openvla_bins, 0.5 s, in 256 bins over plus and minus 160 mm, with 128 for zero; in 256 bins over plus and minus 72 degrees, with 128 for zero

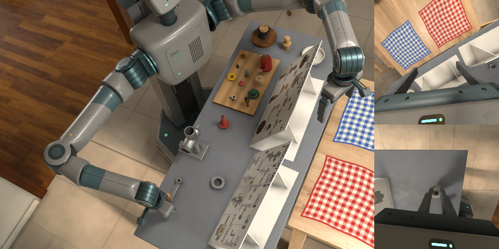R -79 345 1490, 22 43 88, -80 -44 41, 27. L 508 -62 1297, 19 46 87, -76 63 -17, 128. Base. Camera 2275, -19 -46 -86

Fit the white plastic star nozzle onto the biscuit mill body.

126 108 105 158 140 113 3 128 128 128 128 128 128 255 128 128 128
